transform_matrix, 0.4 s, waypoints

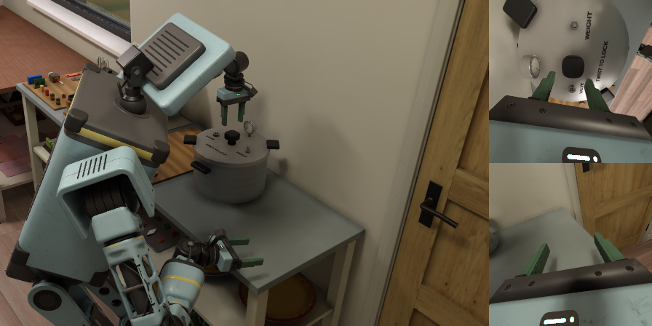R 430 -68 64, 93 29 -20, 30 -96 -2, 86. L 414 412 259, 1 0 -100, -89 -45 -1, 56. Base. Camera 171 -1315 1082, 15 86 -49, 99 -13 7
right matrix: 0.198 0.296 0.934 0.430 0.044 -0.955 0.293 -0.068 0.979 -0.017 -0.203 0.064; gripper: 0.086
left matrix: 0.449 -0.894 0.014 0.414 -0.894 -0.449 0.005 0.412 0.002 -0.015 -1.000 0.259; gripper: 0.056
base: 0.000 0.000 0.000

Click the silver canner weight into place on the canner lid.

right matrix: 0.199 0.296 0.934 0.430 0.045 -0.955 0.293 -0.067 0.979 -0.017 -0.203 0.064
left matrix: 0.770 -0.638 0.003 0.387 -0.638 -0.770 0.008 0.529 -0.003 -0.008 -1.000 0.262; gripper: 0.040
